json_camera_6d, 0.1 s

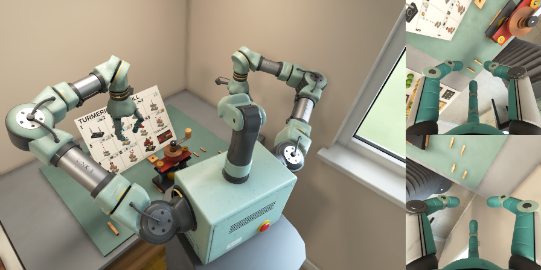R 144 -124 1211, -7 74 66, 71 -44 56, 55, tips 0 -36 136, 30 18 137, -31 18 137. L -275 -13 953, -6 74 67, 93 -21 32, 45, tips 0 31 147, 26 -16 146, -26 -16 146. Base. Camera 986, 6 -74 -67
{"right": {"position": [0.144, -0.124, 1.211], "rotation": [-0.705, -0.505, 0.498, 0.706, -0.436, 0.558], "gripper": 0.055, "thumb": [0.000, -0.036, 0.136], "index": [0.030, 0.018, 0.137], "middle": [-0.031, 0.018, 0.137]}, "left": {"position": [-0.275, -0.013, 0.953], "rotation": [-0.373, -0.637, 0.674, 0.925, -0.205, 0.319], "gripper": 0.045, "thumb": [0.000, 0.031, 0.147], "index": [0.026, -0.016, 0.146], "middle": [-0.026, -0.016, 0.146]}, "base": [0.000, 0.000, 0.000]}

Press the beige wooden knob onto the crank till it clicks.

{"done": true}
